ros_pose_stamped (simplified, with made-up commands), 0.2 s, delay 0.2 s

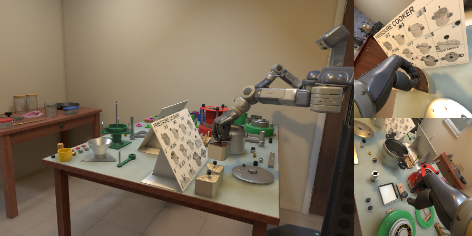R 370 -339 293, 0 0 -100, 79 61 0, 6, tips 15 32 125, 16 61 125, 6 44 74, -10 40 66, -22 39 59. L 525 371 173, 0 0 -100, -92 -38 0, 7, tips 15 -34 124, 24 -55 125, 6 -57 126, -10 -41 57, -22 -41 52. Base. Camera 369 1457 493, 32 -92 -21, -94 -33 4
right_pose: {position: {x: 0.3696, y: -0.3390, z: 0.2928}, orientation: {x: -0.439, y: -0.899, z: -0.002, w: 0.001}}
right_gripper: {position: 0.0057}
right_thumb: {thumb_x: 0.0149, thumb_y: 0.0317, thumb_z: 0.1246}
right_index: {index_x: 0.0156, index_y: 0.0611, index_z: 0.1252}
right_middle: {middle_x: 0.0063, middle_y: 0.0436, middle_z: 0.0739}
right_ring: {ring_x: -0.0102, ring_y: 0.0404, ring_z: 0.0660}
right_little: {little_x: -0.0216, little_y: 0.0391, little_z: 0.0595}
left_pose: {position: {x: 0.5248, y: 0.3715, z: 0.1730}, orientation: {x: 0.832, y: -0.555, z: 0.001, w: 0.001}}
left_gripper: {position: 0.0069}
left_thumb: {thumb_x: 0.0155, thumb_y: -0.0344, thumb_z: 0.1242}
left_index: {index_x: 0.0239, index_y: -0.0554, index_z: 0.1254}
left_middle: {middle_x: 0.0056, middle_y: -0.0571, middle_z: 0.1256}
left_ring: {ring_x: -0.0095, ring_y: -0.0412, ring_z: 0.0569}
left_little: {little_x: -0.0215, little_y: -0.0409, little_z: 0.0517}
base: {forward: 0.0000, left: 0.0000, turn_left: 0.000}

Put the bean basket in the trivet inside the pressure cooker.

right_pose: {position: {x: 0.3693, y: -0.3391, z: 0.2925}, orientation: {x: -0.439, y: -0.899, z: -0.002, w: 0.001}}
right_gripper: {position: 0.0058}
right_thumb: {thumb_x: 0.0150, thumb_y: 0.0317, thumb_z: 0.1247}
right_index: {index_x: 0.0153, index_y: 0.0617, index_z: 0.1252}
right_middle: {middle_x: 0.0062, middle_y: 0.0435, middle_z: 0.0738}
right_ring: {ring_x: -0.0103, ring_y: 0.0404, ring_z: 0.0661}
right_little: {little_x: -0.0209, little_y: 0.0389, little_z: 0.0586}
left_pose: {position: {x: 0.5243, y: 0.3705, z: 0.2298}, orientation: {x: 0.738, y: -0.675, z: 0.001, w: 0.001}}
left_gripper: {position: 0.0000}
left_thumb: {thumb_x: 0.0167, thumb_y: -0.0479, thumb_z: 0.1200}
left_index: {index_x: 0.0224, index_y: -0.0492, index_z: 0.1232}
left_middle: {middle_x: 0.0054, middle_y: -0.0494, middle_z: 0.1222}
left_ring: {ring_x: -0.0101, ring_y: -0.0436, ring_z: 0.0555}
left_little: {little_x: -0.0214, little_y: -0.0414, little_z: 0.0511}
